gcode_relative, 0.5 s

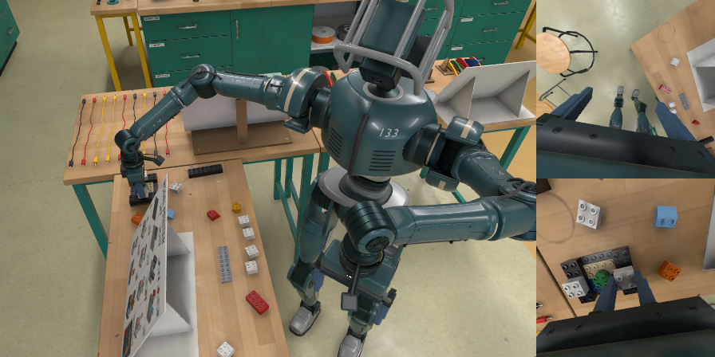R 352 -639 56, 0 1 -100, 69 72 1, 31. L 530 160 371, 0 0 -100, 0 -100 0, 110. Base. Camera 935 243 1044, -61 -39 -69, -55 84 1

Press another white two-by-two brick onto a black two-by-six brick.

T1 G91 G1 X0.5 Y-0.6 Z-5.4 A0.0 B0.0 C-1.0 S0.0
